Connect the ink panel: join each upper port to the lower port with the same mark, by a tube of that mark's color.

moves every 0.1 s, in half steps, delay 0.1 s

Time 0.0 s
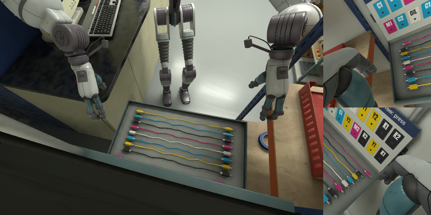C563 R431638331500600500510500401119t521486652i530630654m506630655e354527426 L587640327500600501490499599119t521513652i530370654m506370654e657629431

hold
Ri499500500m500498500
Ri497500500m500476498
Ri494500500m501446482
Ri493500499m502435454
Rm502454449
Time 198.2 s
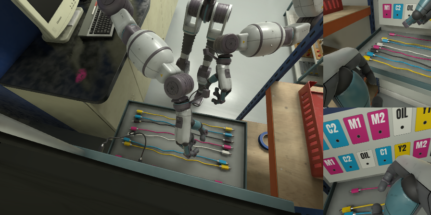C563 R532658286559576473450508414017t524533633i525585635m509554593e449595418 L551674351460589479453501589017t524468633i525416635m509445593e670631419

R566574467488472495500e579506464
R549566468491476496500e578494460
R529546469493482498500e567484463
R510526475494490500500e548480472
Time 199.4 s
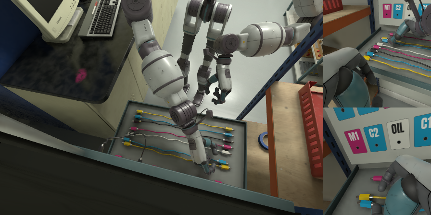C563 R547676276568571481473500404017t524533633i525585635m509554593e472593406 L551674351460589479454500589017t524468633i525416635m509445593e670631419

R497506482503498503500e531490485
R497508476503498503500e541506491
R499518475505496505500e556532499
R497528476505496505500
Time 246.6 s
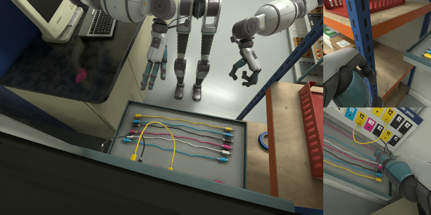C563 R490643372497600501460500408034t573629590i537678620m506689626e397585446 L590674373469589466426500568017t524468633i526416635m509446593e688622465

R562520477i500500499 L468486511509516487500
R583526469501502498500e564538432 L458498514510520483500
R594530466503502497500e575538427 L458522514513522480500
R599530467503502497500e582540430 L463548510515522479500
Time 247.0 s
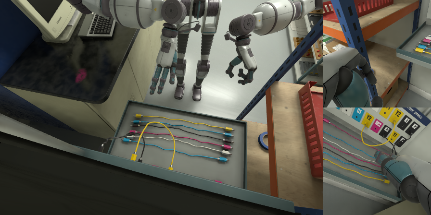C563 R502646368498600502459501409035t572628592i537677619m506689626e407592436 L584672376474593474434502575017t524468633i526416635m509446593e684625461

R601530466501502498500e588542434 L472572506515524479500
R601530466501502498500i500500501e589538440 L481590505515524479500
R601528466501502498500e591534446 L484596502513524480500
R599528467501502496500e590530450 L486596502514524482500
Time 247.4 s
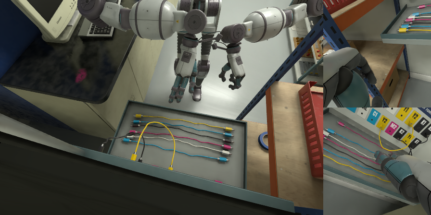C563 R523653361500600505457504410035t572628592i537678619m506689626e425600422 L579686378486598488447503585017t524468633i526416635m509446593e677629455

R599532467501504496500e592530456 L487592504512522484500
R596530463501502498500i500500499e593526460 L490574503511518487500
R591528460501502498500e590520465 L494550500506512490500
R576528452i500500499e577512470 L496530501505506495500
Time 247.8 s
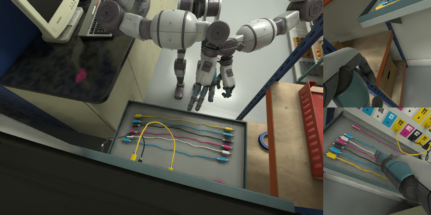C563 R543659354502600507455507411035t572628592i537677620m506689626e445606413 L576705379497600498461501592017t524468633i526416635m509446593e672633452

R552526440498500499500e560504475 L499514502
R525522425e542494478
R503522414494498502500e528490482
R491520407492498502500e522486482
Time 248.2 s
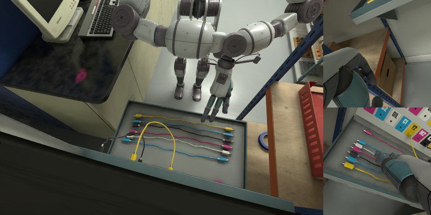C563 R556664342503600507455508411035t572628592i537677619m506689626e459607407 L576709379500600500464500593017t524468633i526416635m509446593e670634451

R488518404492498502500e522486482
R486518404492498502500e522486483 L500500500
R488516410492498500500e525488485
R489512424492498500500e522488488
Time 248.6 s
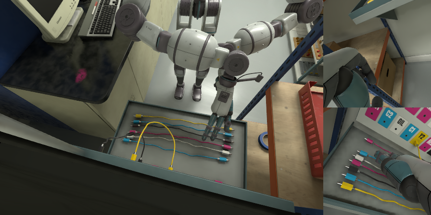C563 R554669322501600504456504410035t572628592i537677619m506689626e465604402 L576709379500600500464500593017t524468633i526416635m509446593e670634451

R491510446494498502500
R493506469
R494502485
R497498497496500499500
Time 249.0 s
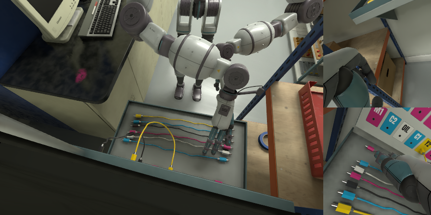C563 R553671310500600502458501409035t572628592i537677619m506689626e470602400 L576709379500600500464500593017t524468633i526416635m509446593e670634451

R498500501
hold
R499506490498498501500
R498518471495494504500
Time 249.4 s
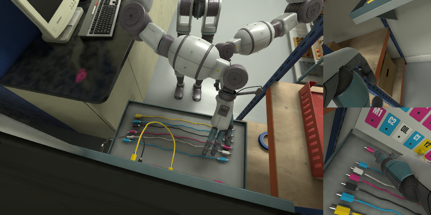C563 R553671310500600500458500409035t572628592i537677619m506689626e469602400 L576709379500600500464500593017t524468633i526416635m509446593e670634451

R494534450491492505500
R492546432489490505500
R487548425490492503500e537500492
R485540430e540496489
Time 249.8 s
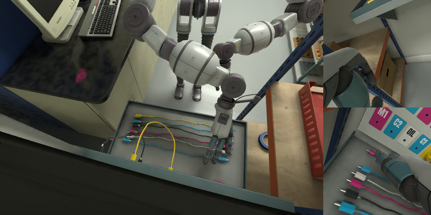C563 R552677300497600495462494408035t572628592i537677619m506689626e474603400 L576709379500600500464500593017t524468633i526416635m509446593e670634451

R483530440e539494491
R486522450
R488520458496500501500
R490520465
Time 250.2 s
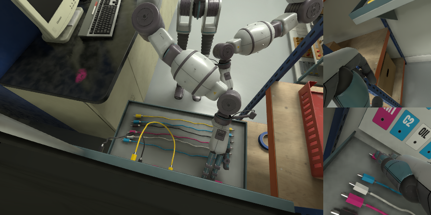C563 R549684287497600493464493407035t572628592i537677619m506689626e483602398 L576709379500600500464500593017t524468633i526416635m509446593e670634451

R493520475
R496516485
R498514492
hold
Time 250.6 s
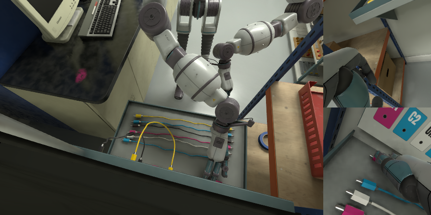C563 R548688281497600492464492407035t572628592i537677619m506689626e489602397 L576709379500600500464500593017t524468633i526416635m509446593e670634451

hold
hold
hold
R503502512
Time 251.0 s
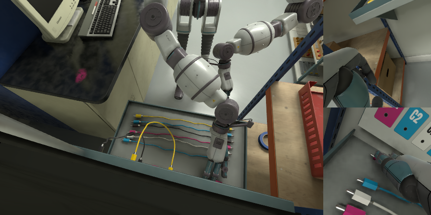C563 R548689281497600492464491407035t572628592i537677619m506689625e490603398 L576709379500600500464500593017t524468633i526416635m509446593e670634451

R507502525
R510504545
R514502556m500499501e457512510
R514502558m500500501e460510511
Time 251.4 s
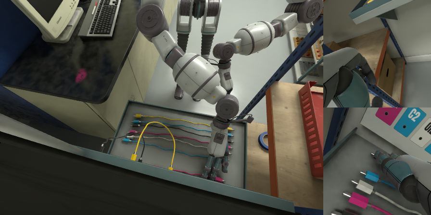C563 R549689287497600491464491407035t572628592i537677619m506690625e486604399 L576709379500600500464499593017t524468633i526416635m509446593e670634451

R512498551m500499501e468508511
R509486533m500500501
R504474515
R505454511
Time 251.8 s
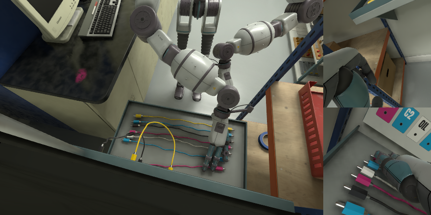C563 R551687296497600491464490407035t572628592i537677619m506690626e479606401 L576709379500600500464500593017t524468633i526416635m509446593e670634451

R506442523502500499500m500499500
R508444537e466484497
R507456542m500501499e468488498
R507476527m500501499
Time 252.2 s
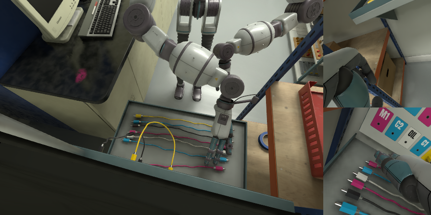C563 R553676302497600491464491407035t572628592i537677619m506689626e473604400 L576709379500600500464500593017t524468633i526416635m509446593e670633451

R503492510
hold
hold
Ri500500501
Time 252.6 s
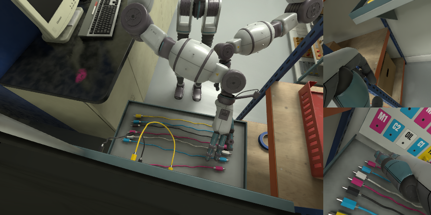C563 R553674304497600492464491407035t572628592i537677619m506690626e471603400 L576709379500600500464500593017t524468633i526416635m509446593e670634451

Rt513491505i497494507m500490509
Rt528460525i492480520m499449529
Rt516424547i487465527m500391512
Rt474398554i489466522m502386464
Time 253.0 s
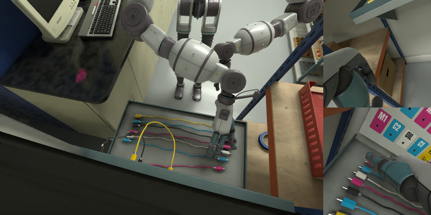C563 R553674305497600492464491407034t594604607i531665633m505653650e471603400 L576709379500600500464500593017t524468633i526416635m509446593e670634451

Rt426399535i493472514m503426443
Rt434435513
Rt460467498
Rt491487497m501499493
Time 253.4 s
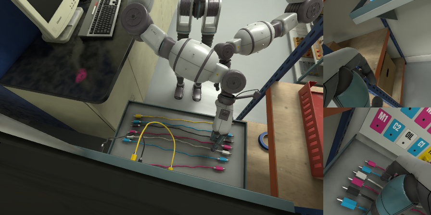C563 R553674305497600492464491407078t529494654i522631652m508555599e471603400 L576709379500600500464500593017t524468633i526416635m509446593e670634451

Rt495500499i500492502
R498496494499498496500t497507501i500488502
R495490489497498490500t497512501i499487501
R486482479497496482500t499512501i499489501
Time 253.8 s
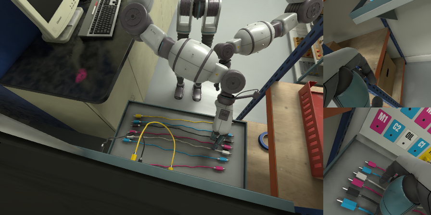C563 R553674304498600491465491407075t522492653i522620654m509554594e470603400 L576709379500600500464500593017t524468633i526416635m509446593e670634451

R479478470497492476500t500508500i500490500
R472476460496490470500i500489500
R471478454492488465500t500501498i501489494e443498520
R468486451492488463500t500505499i502490488e448500521
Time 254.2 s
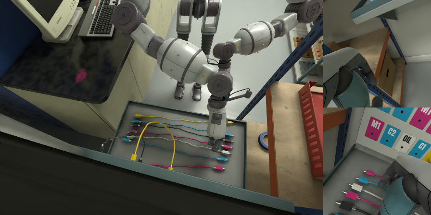C563 R550669297517598489469495405057t522503653i521605654m509554594e462603403 L576709379500600500464500593017t524468633i526416635m509446593e670634451

R467496447494488462500t500508500i503491484e460504519
R467508449494488462500t500508499i502492487e472510518
R469516448494490462500t501510492i502492493e481512515
R470524450492490463500t502511484i501491497e492510508
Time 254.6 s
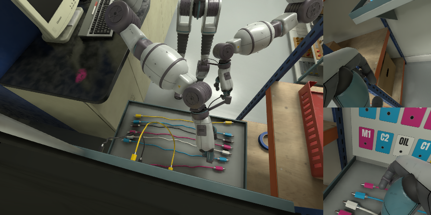C563 R545668286542590488476498403041t522511652i524591636m509554594e454603406 L576709379500600500464499593017t524468633i526416635m509446593e670634451

R471532454492490463500t502511482i501490499
R474530459493490469500t501509488i501490500
R480526466495492474500t500509495i500495500
R485520469495496481500t500509498i500497500e529506492
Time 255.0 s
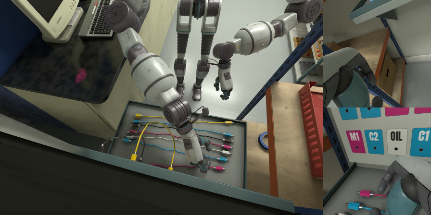C563 R541673277563577489484499401020t524526634i526579635m509554594e454603406 L576709379500600500464500593017t524468633i526416635m509446593e670634451

R490520478496498487500e531520500
R496514485497500490500t500507500
R495506491t500502500i500499500
Rt500502500
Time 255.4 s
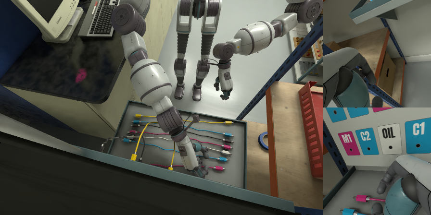C563 R539676272570570488485498401011t524535633i526578635m509554594e460605405 L576709379500600500464500593017t524468633i526416635m509446593e670634451

Rt500503500
Rt500501500
Rt501504498i501495498m500500498
Rt500501500i500500501m500500499
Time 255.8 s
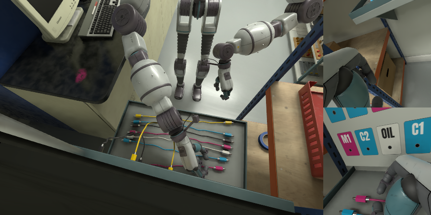C563 R539676272570570488485498401008t524537633i526577635m509554593e461606405 L576709379500600500464500593017t524468633i526416635m509446593e670634451

R507504494t500502500i500498500
R515512487t500500501i500502501
R520522482
R519530480498500501500i500502500
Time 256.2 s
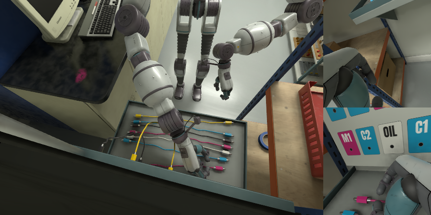C563 R541677271570570488485498401006t524539633i527576635m509554592e464606404 L576709379500600500464500593017t524468633i526416635m509446593e670634451

R515528486
R507522494
R499512498
Rt499501500
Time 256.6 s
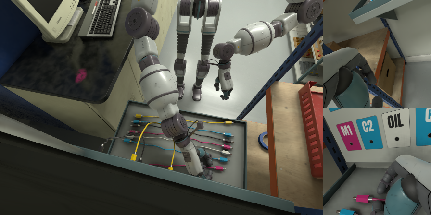C563 R543682268570570487485497401007t525538633i527577635m509554592e474609403 L576709379500600500464500593017t524468633i526416635m509446593e670634451

hold
hold
Rt498501500m499500501
Rt498504500i500496500
Rt498505500i500495500
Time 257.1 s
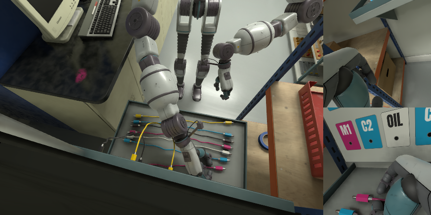C563 R543682268570570487485498401006t526539633i527577635m509554592e474609403 L576709379500600500464500593017t524468633i526416635m509446593e670634451

Rt498501500i500495500
Rt498499499i500495500
Ri500495500
Rt498499500i500495500
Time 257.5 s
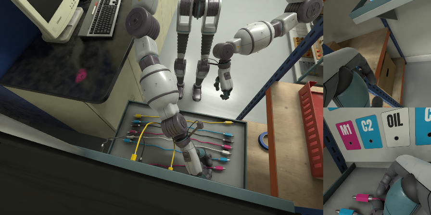C563 R543682268570570487485498401002t526540633i527572635m508554593e474609403 L576709380500600500464500593017t524468633i526416635m509446593e670634451

Ri500495500
Ri501495499
Ri501495499
Rt498503500i500499500
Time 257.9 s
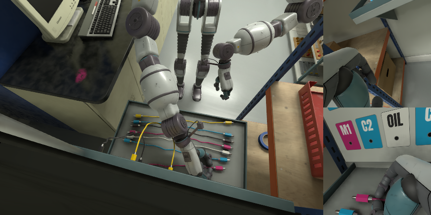C563 R543682268570571487485498401000t526540633i528566636m508554593e475609403 L576709379500600500464500593017t524468633i526416635m509446593e670634451

Rt499511496i501493496m501500498
Rt501520491i503485490m501500496
Rt502527486i505478484
Rt502527485i505478483m500500496
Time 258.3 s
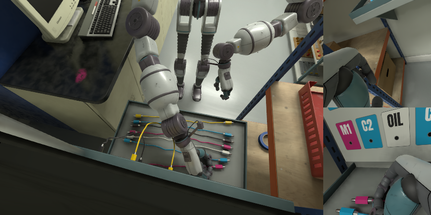C563 R543682268570571487485498401000t526544632i528562634m509554591e474609403 L576709379500600500464500593017t524468633i526416635m509446593e670634451

Rm500500496
R500498500t503527484i506477481m500500496
R500488500m500500496
R500474500t503527484m500500496
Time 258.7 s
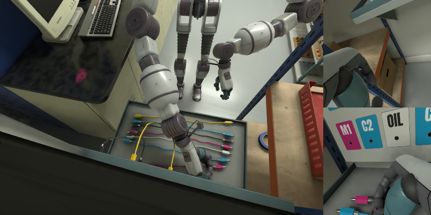C563 R543682268570570487485498401000t526545633i528562635m509554585e474609403 L576709379500600500464500593017t524468633i526416635m509446593e670634451

R500464500t503527483i506476480m500500496
R498470501m500500497
Rt503527483m500501497
R499500502
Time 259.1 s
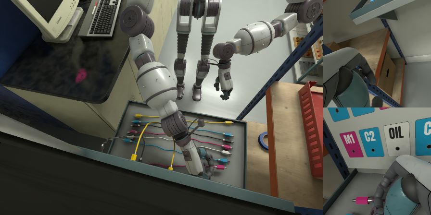C563 R543676268570570487485497401000t526545634i528562635m509554581e469606403 L576709379500600500464500593017t524468633i526416635m509446593e670634451

R500500500m500501499
hold
R502500501502502499500
R505498505501506498500e484486496
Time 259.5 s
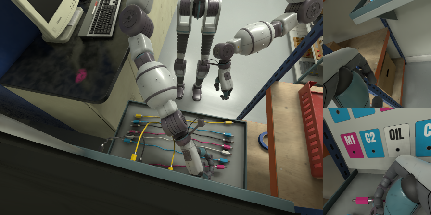C563 R543676268570570487485497401000t526545634i528563635m509555579e468606403 L576709379500600500464500593017t524468633i526416635m509446593e670634451

R511494509503510495500e477486498
R514492515507516494500e477498506
R520492519508518492500e482518517
R520488519508520492500e489536528
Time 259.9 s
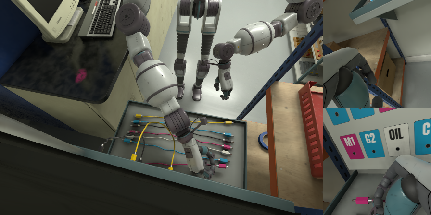C563 R545675270571569484478500403000t526545634i528563635m509555579e465604403 L576709379500600500464500593017t524468633i526416635m509446593e670634451

R525484522509526489500e500554539
R530480525509532487500e512564544
R533480528510536485500e523566546
R535482530512536484500e530562541
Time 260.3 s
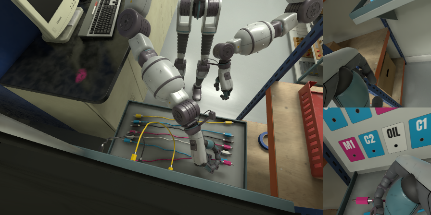C563 R550671274572565476461509408000t526545634i528563635m509555579e464614410 L576709379500600500464500593017t524468633i526416635m509446593e670633451

R535480528512536484500e537556535
R535478528511538487500e542548532
R537480529511538487500
R535478530512536484500
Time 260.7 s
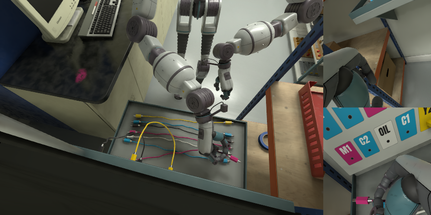C563 R556666280571560462440522423000t526545634i528563635m509555579e470625418 L576709379500600500464499593017t524468633i526416635m509446593e670634451

R536480532512534484500
R533482537513534486500
R525484553510530485500e533530530
R515484570510526485500e514536542
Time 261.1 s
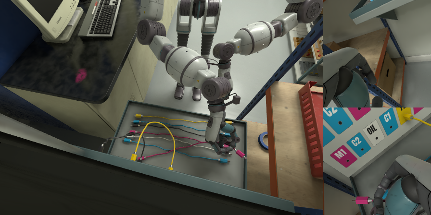C563 R562662286566556450426535442000t526545634i528563635m509555579e480633423 L576709379500600500464500593017t524468633i526416635m509446593e670634451

R503486586510524483500e500544554
R500490589509522481500e498546561
R503492572509522479500
R515492546510522476500
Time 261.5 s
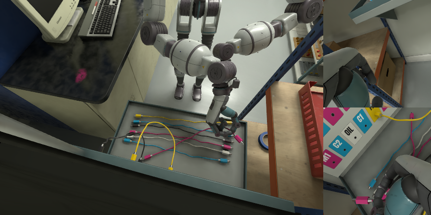C563 R563658302563551441423548459000t526545634i528563635m509555579e481641434 L576709379500600501464499593017t524468633i526416635m509446593e670634451

R529498521512524476500
R534500501512526476500
R531498483511526474500e561496489
R522500467510526475500e537480469
